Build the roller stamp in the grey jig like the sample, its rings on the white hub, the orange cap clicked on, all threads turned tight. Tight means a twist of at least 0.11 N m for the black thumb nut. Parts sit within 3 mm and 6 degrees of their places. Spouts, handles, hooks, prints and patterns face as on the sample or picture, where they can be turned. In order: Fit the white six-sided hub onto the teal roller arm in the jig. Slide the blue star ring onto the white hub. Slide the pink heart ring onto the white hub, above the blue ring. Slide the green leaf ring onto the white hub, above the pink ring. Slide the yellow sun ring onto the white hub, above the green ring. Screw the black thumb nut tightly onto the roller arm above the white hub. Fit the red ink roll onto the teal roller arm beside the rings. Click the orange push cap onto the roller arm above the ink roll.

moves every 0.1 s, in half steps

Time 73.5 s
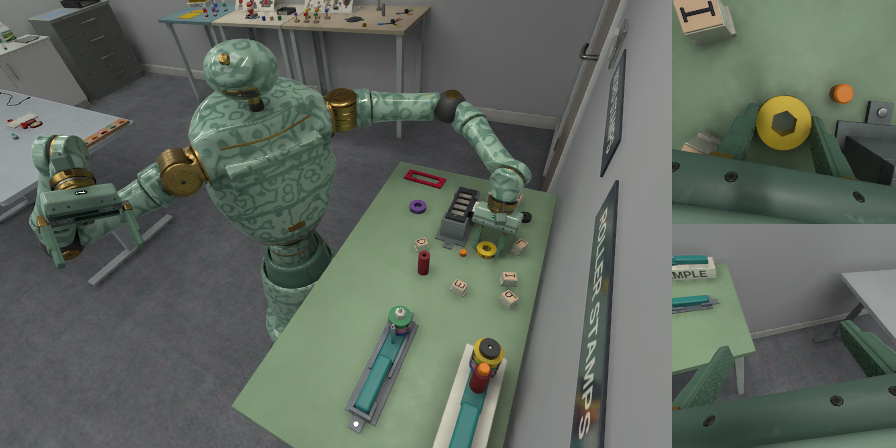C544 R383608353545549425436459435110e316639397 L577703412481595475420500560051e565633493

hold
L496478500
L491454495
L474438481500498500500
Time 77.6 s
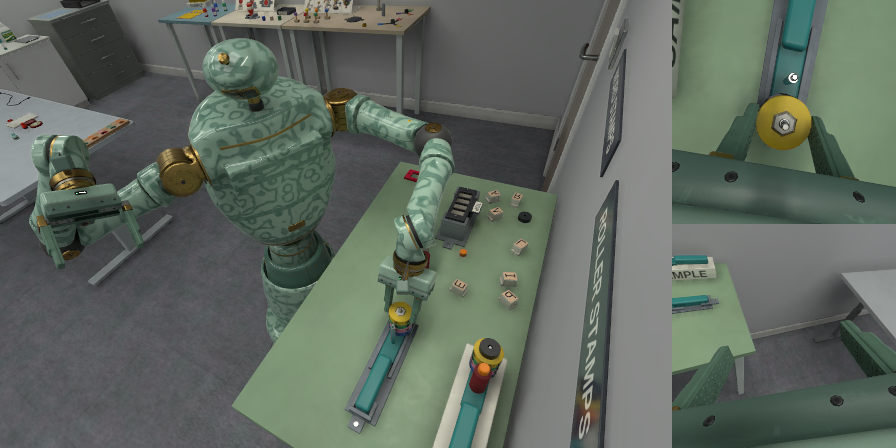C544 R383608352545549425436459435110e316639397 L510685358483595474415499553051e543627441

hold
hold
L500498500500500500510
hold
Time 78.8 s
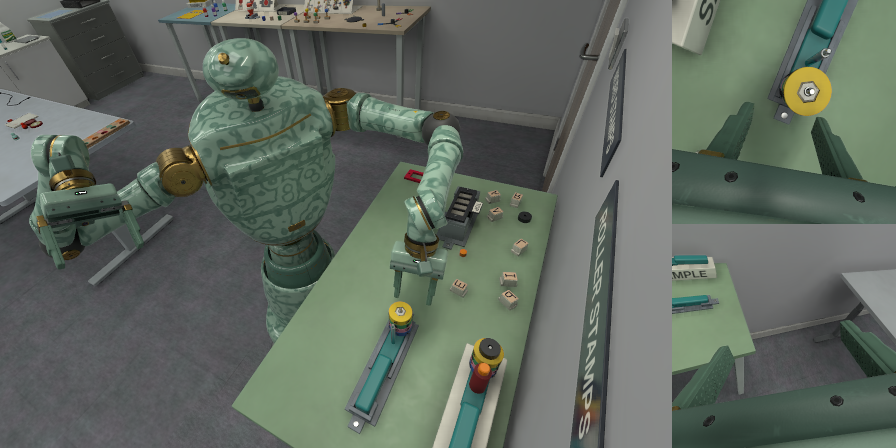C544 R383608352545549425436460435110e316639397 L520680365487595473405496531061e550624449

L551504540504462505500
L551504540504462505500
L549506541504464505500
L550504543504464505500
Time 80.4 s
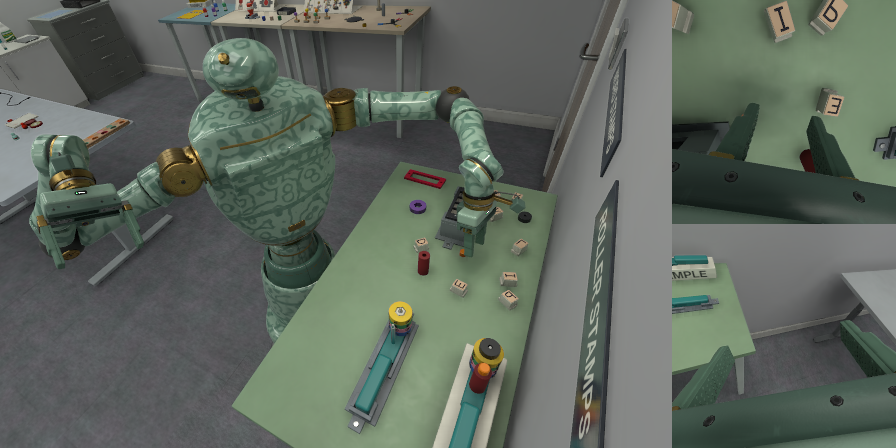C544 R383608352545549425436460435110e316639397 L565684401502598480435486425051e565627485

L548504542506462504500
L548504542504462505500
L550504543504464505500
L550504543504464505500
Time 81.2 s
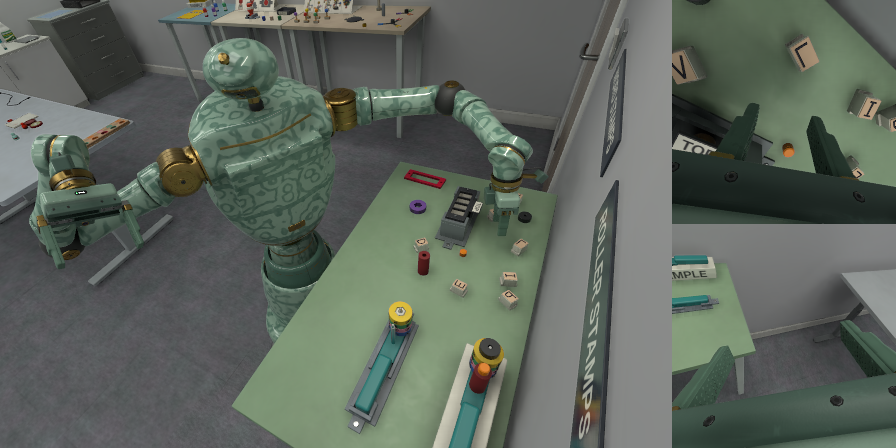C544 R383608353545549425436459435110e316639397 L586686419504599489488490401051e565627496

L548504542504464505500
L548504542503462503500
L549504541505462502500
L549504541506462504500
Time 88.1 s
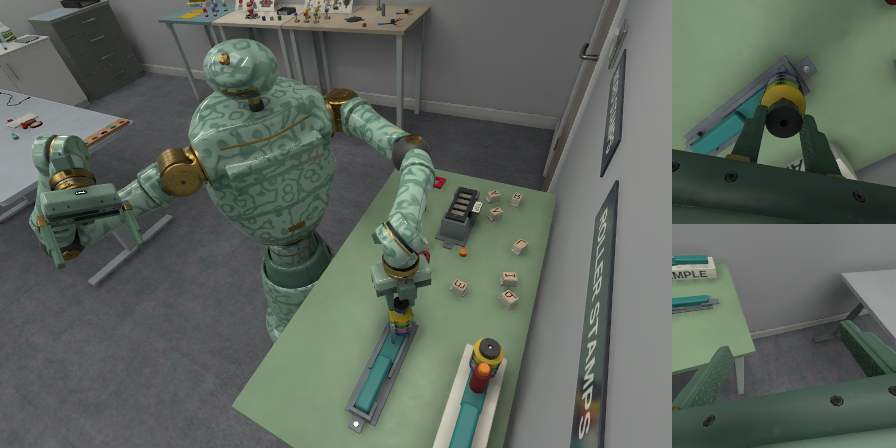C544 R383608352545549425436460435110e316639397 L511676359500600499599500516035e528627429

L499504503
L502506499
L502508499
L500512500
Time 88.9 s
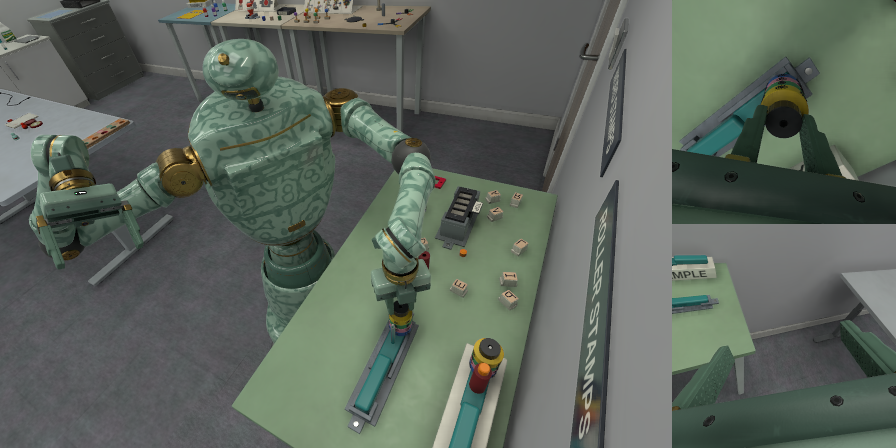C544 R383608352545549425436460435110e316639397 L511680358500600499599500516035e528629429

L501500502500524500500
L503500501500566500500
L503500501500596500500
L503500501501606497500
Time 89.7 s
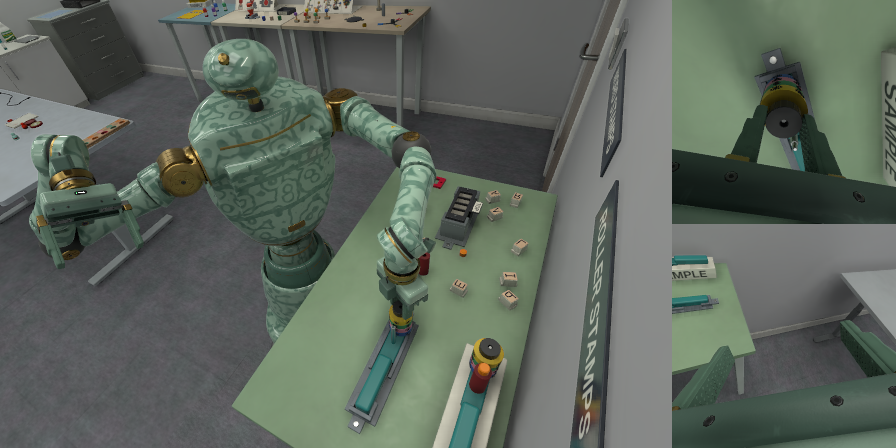C544 R383608353545549425436459435110e316639397 L511680358499600500539500408035e528625429

L502500499499606498500
L502498499499606498500
L502498499499606498500
L500500500499606498500
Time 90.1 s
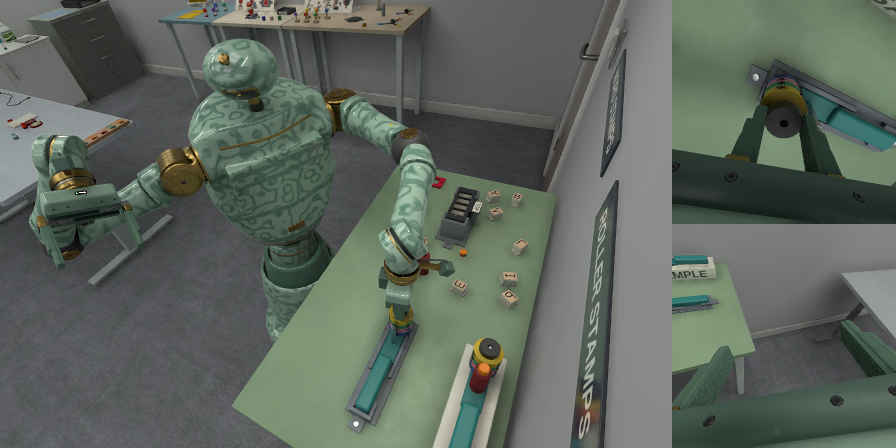C544 R383608353545549425436460435110e316639397 L511680358499600500461500408035e528622429

L500500500501606497500
L500500500501606497500
L500500500501606497500
L498500501501604497500
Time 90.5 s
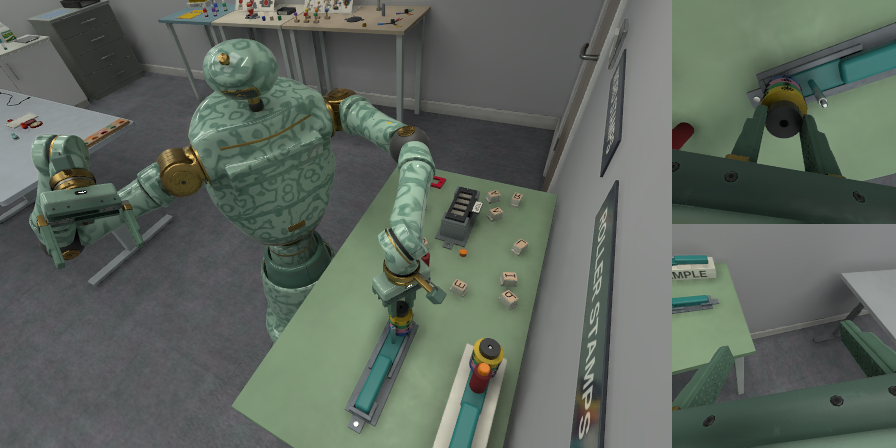C544 R383608353545549425436459435110e316639397 L511680358499600501407499464035e527620429

L499500503501604497500
L499500503501606497500
L501500502501606497500
L501500502501606497500
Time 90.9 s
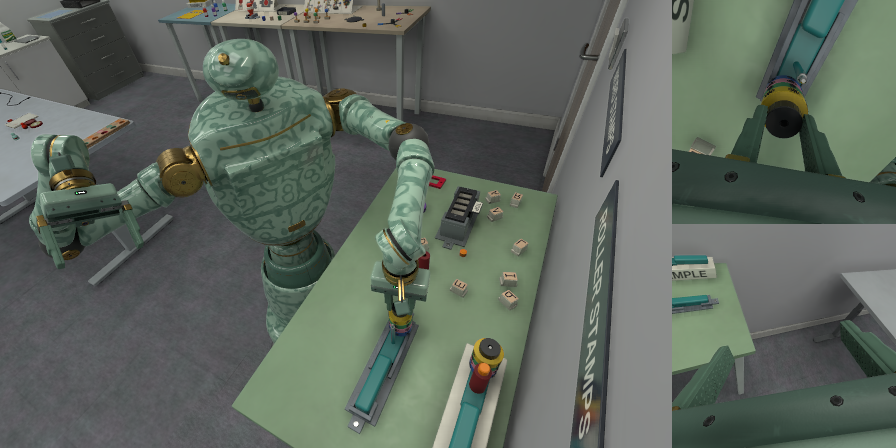C544 R383608353545549425436459435110e316639397 L511680358500600501409500542035e526618429

L501500502499606498500
L501500502499606498500
L501500502501606497500
L501500502501606497500
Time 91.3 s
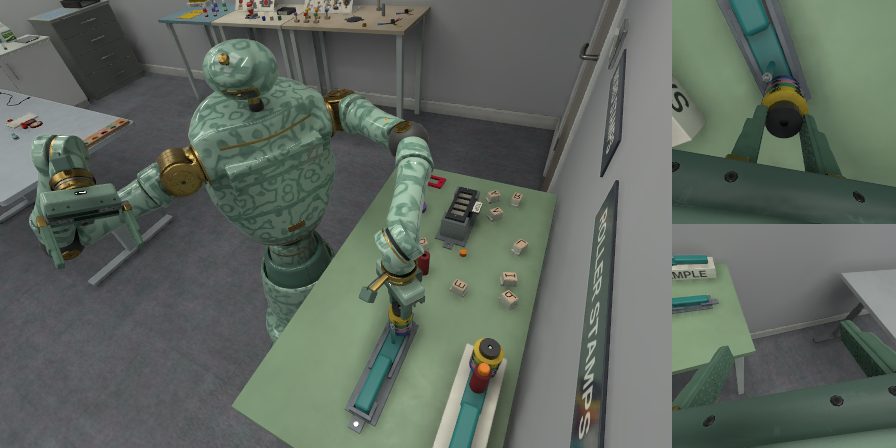C544 R383608352545549425436460435110e316639397 L511680359501600501467499595035e526617429

L501500502499606498500
L503500501500606500500
L503500501501606497500
L503500501501606497500
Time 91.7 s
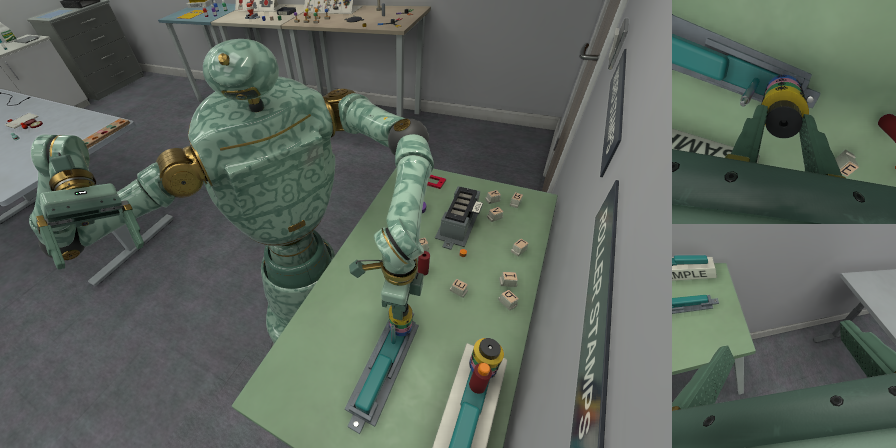C544 R383608352545549425436460435110e316639397 L511681359502600500545499589035e526615429

L501500502499606498500
L503500501499606498500
L503500501499582498510
L501500502502538499506
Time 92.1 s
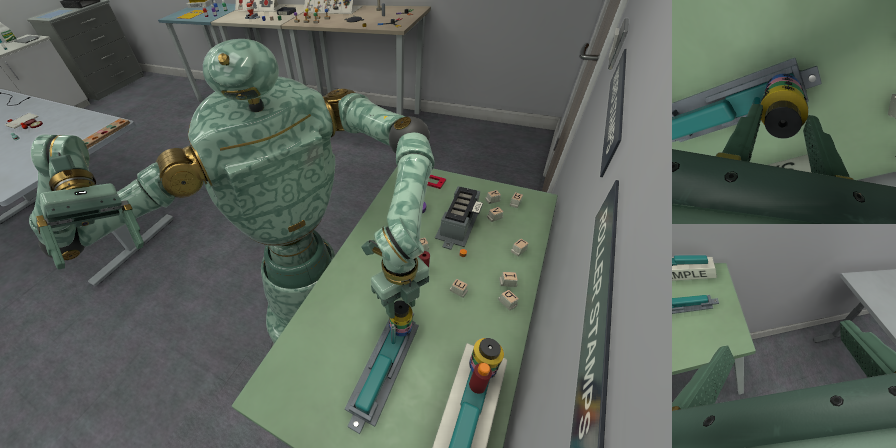C544 R383608352545549425436460435110e316639397 L511681359501600499591499542044e527614430

L501498502
L500498500500500500500
hold
hold
L498498501498484501500
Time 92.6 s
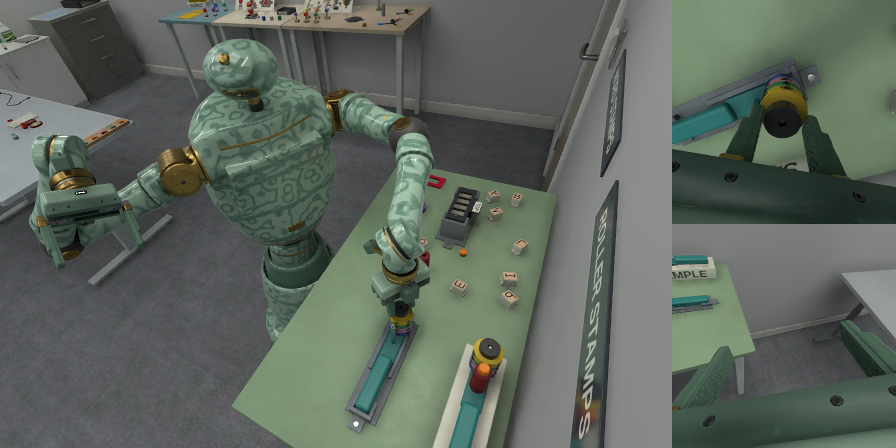C544 R383608353545549425436459435110e316639397 L511681359501600500591499541041e526614429

L496496500499464503500
L497496499501434502500
L498498501501408502500
L500500500499396503500
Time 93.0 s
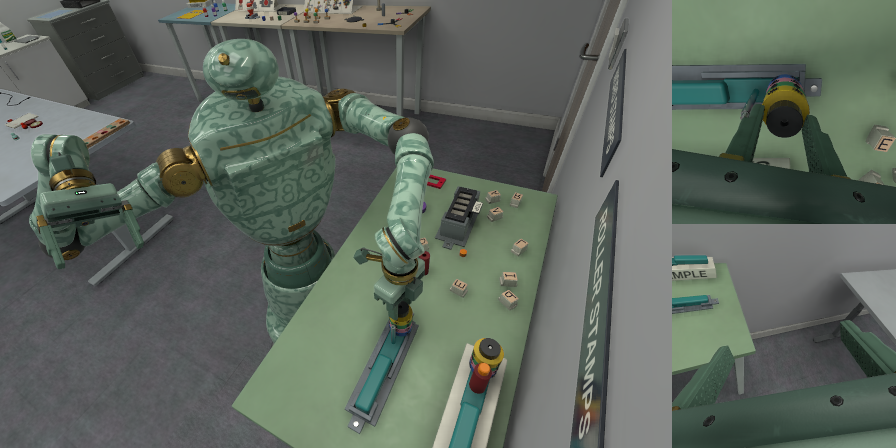C544 R383608352545549425436460435110e316639397 L511680359501600500563500578041e526615429

L501500502498394501500
L501500502500394500500
L500498500501394502500
L500498500499394503500
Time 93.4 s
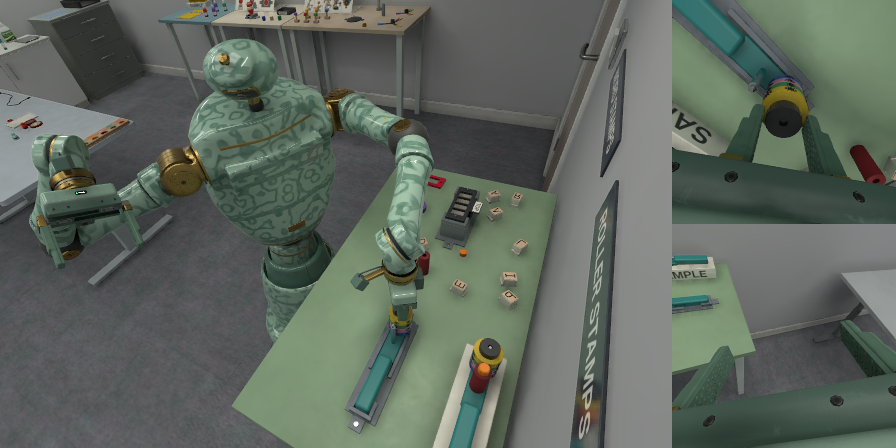C544 R383608352545549425436459435110e316639397 L511680358500600501487499599041e526616429

L499500503498394501500
L499500503500394500500
L500500500500394500500
L500500500498394501500
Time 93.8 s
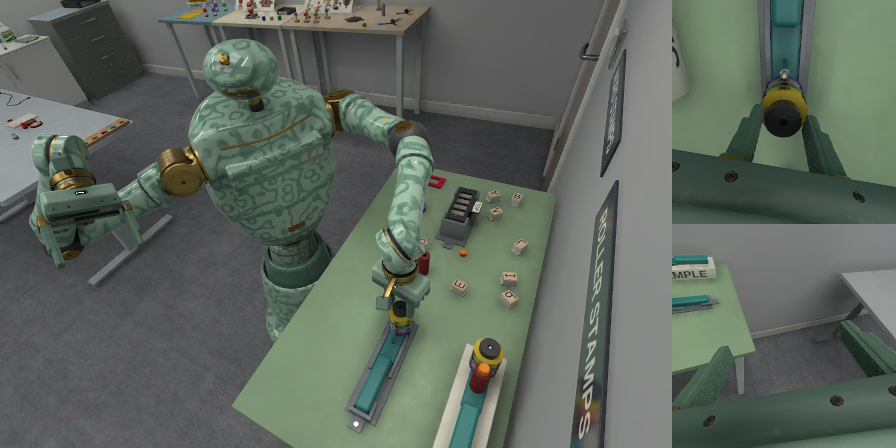C544 R383608353545549425436459435110e316639397 L511680359500600501419500559041e526617429

L501500502498396501500
L501498502501394502500
L500498500501394502500
L498500501500394500500
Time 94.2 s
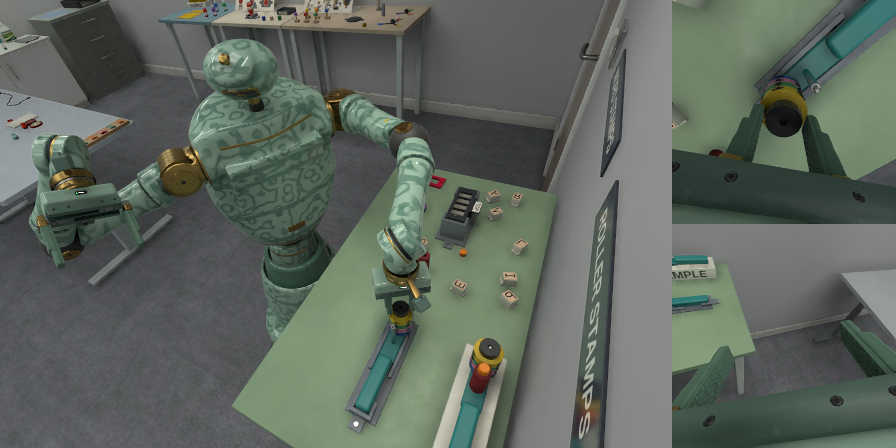C544 R383608352545549425436459435110e316639397 L511680358500600501401500483041e526618429

L501500502498394501500e507512501
L501500502498394501500
L501500502500394500500
L498500501501394502500
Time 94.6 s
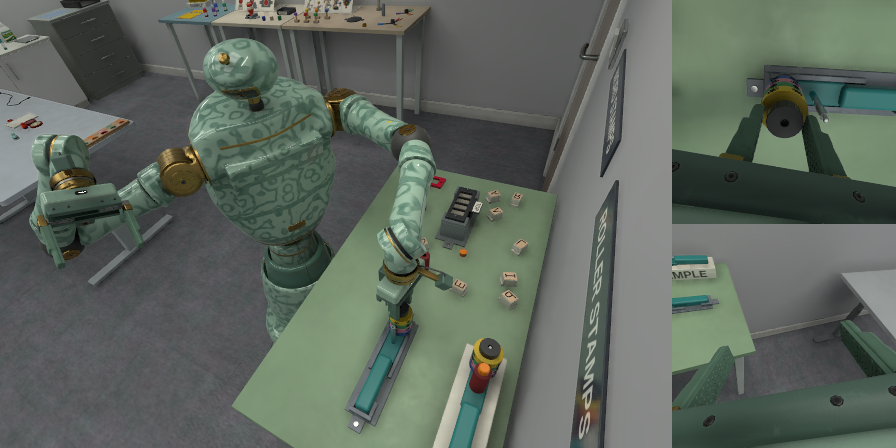C544 R384608353545549425436459435110e316639397 L511680359500600500444500417041e527620429

L498498501501394502500
L501498502500394500500
L500500500500394500500
L500500500498394501500
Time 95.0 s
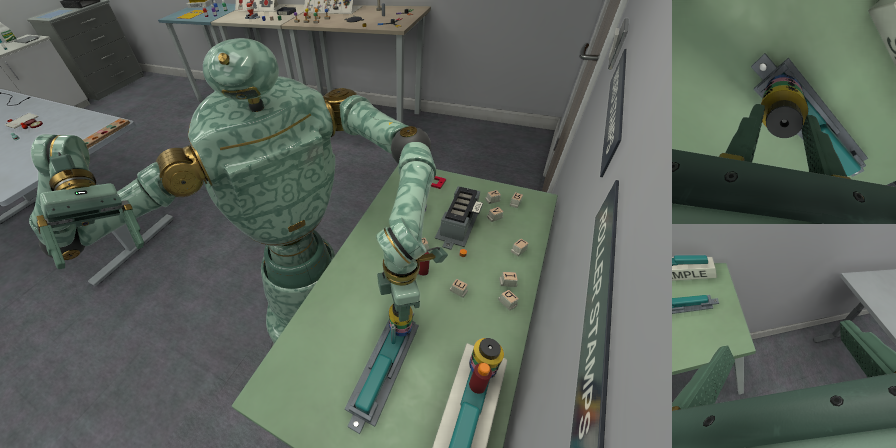C544 R383608353545549425436459435110e316639397 L511680358500600500521500402041e528621429

L498500501500394500500
L499498503501394502500
L501500502500394500500e503516501
L501500502498394501500
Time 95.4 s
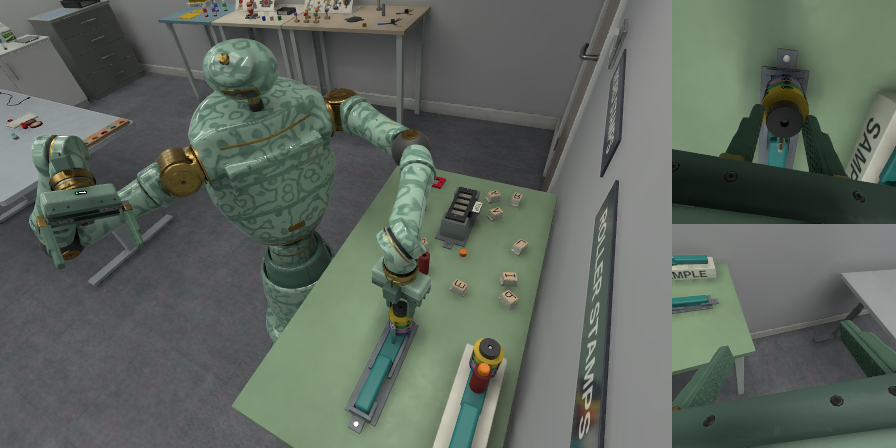C544 R383608353545549425436459435110e316639397 L511680358500600500585500447041e528624429

L500500500498398501500
L500498500500424500500
L501498502501452502500
L501500502501476502500
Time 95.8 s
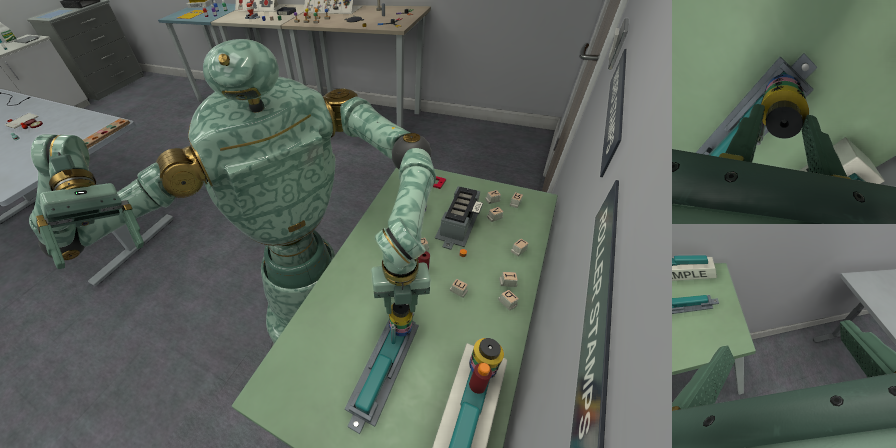C544 R383608352545549425436459435110e316639397 L511680358500600500600500502041e528625429

L501500502
hold
hold
L498498501500502500491
hold
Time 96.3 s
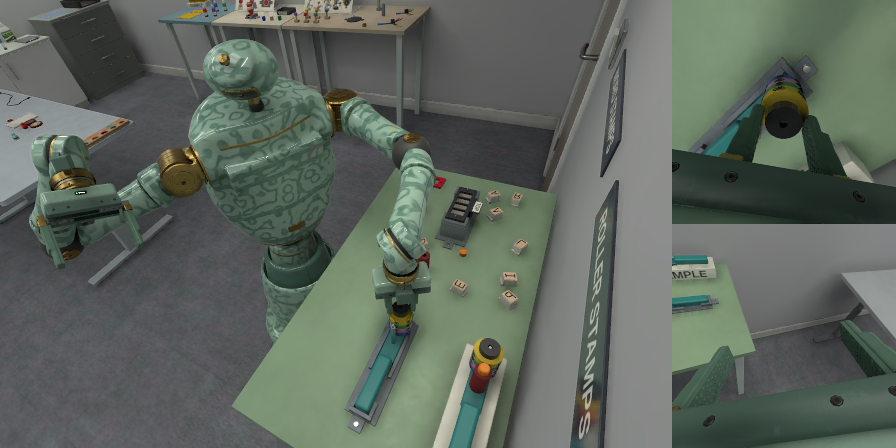C544 R383608352545549425436459435110e316639397 L511680358500600500600500505034e528626429

hold
hold
L500498500499522498497
L498498501499564498500
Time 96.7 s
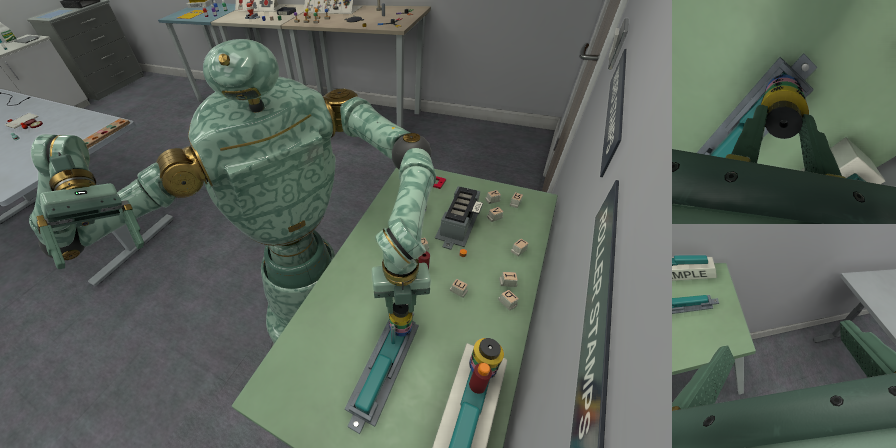C544 R383608352545549425436459435110e316639397 L511680358500600500600500492034e528625429

L498498501500594500500
L501498502500602500500
L501498502499602498500
L500498500499602498500
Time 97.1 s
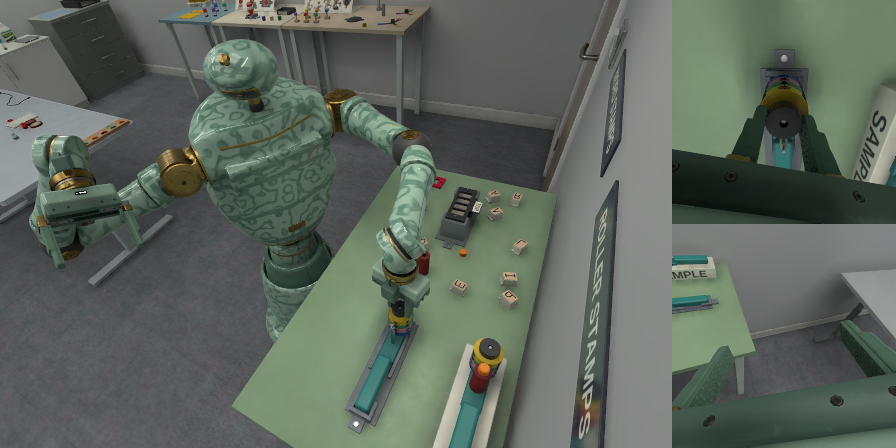C544 R383608352545549425436459435110e316639397 L511680359500600500566500425034e528623429

L500498500500602500500
L500498500500602500500
L500498500499602498500
L500498500499602498500
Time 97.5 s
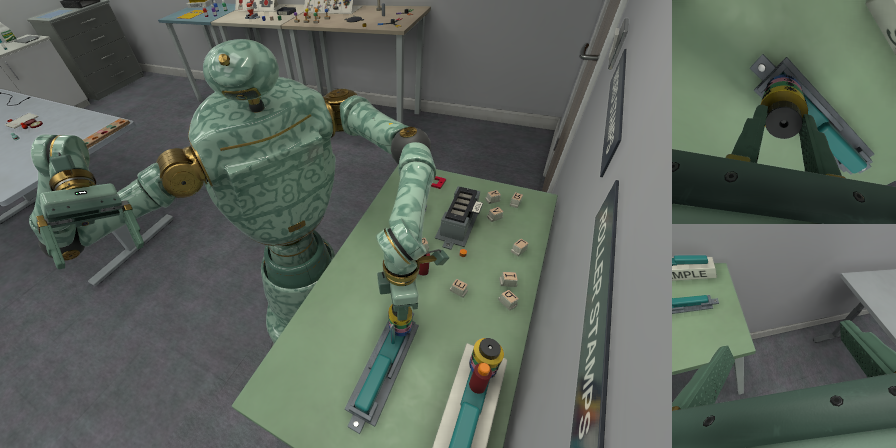C544 R383608352545549425436459435110e316639397 L511681358500600500495500400034e528621429

L500498500499604498500
L501498502499604498500
L499498503500602500500
L500498500500602500500
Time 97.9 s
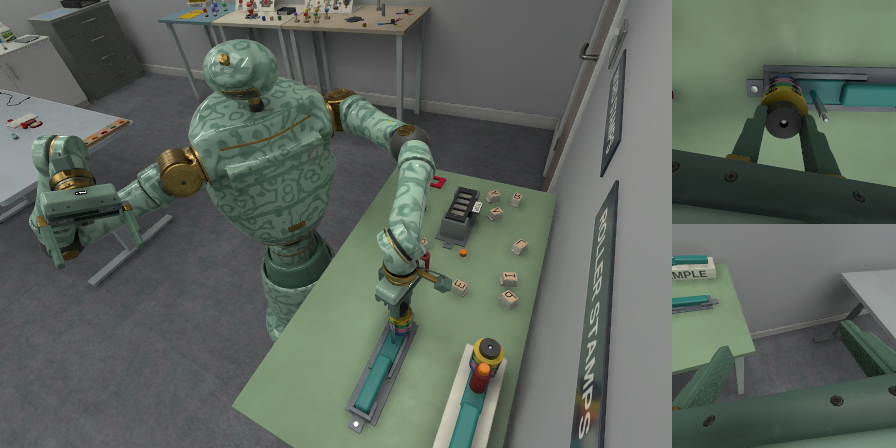C544 R383608352545549425436459435110e316639397 L511681359500600501426500433034e527619429

L500498500500602500500
L500496500498602501500
L501496502497602499500
L501496502499604498500
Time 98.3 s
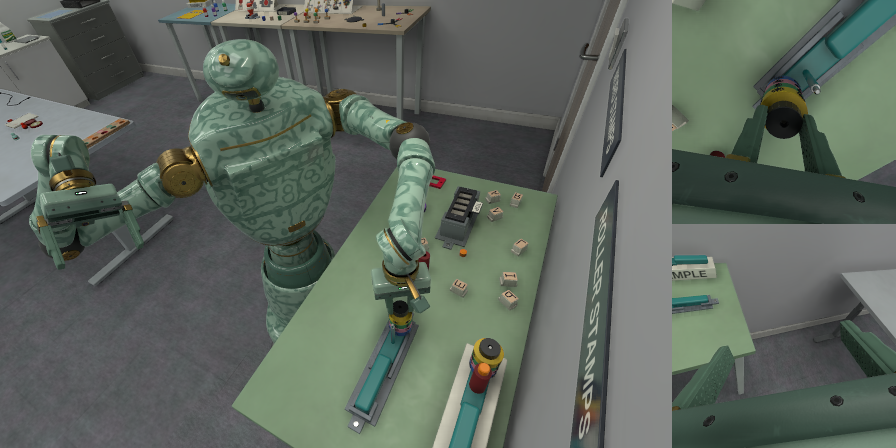C544 R383608352545549425436460435110e316639397 L511681359500600501400500504034e527618429

L501498502499604498500
L501498502500602500500
L501496502500602500500
L500496500499602498500
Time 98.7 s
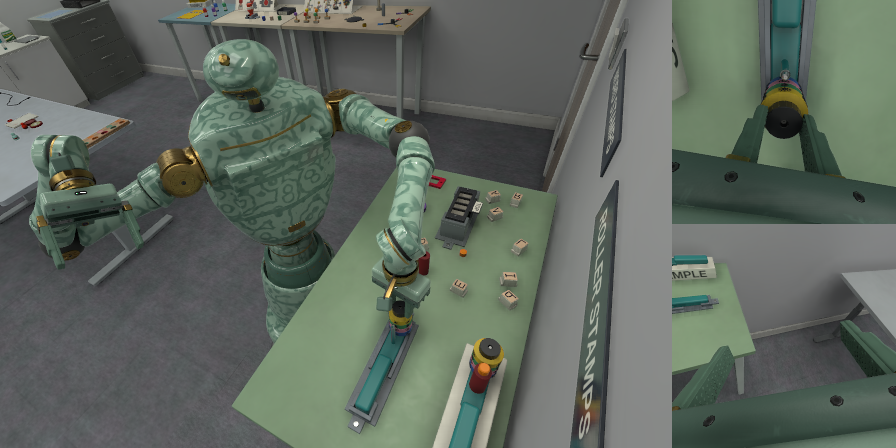C544 R383608352545549425436460435110e316639397 L511681359500600501432499573034e526617429

L500496500499602498500
L500496500499604498500
L502496499499604498500
L502496499499602498500
